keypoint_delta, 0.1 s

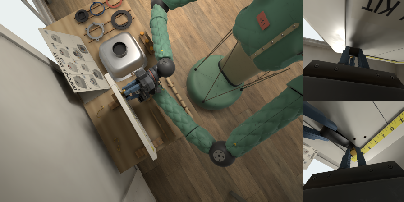R -122 875 186, -86 0 -51, 43 -56 -71, 19. L -129 960 183, -61 -71 -36, 51 0 -86, 25. Base. Camera 1261, -1 99 16, 100 1 0

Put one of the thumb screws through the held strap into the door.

R499499498511497482488505520 L500500500487501521512500479 B500500500
